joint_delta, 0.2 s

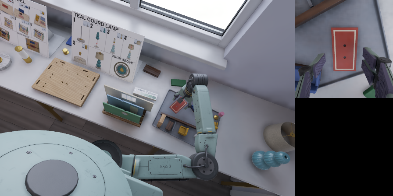R joints 77 96 -87 98 -83 92 -131, 689 -240 51, 0 1 -100, 46 89 1, 72. Torso joints 578. Base. Camera 211 -86 911, 44 4 -90, 34 -93 12

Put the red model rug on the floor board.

R498488480509480486504500 B500500500
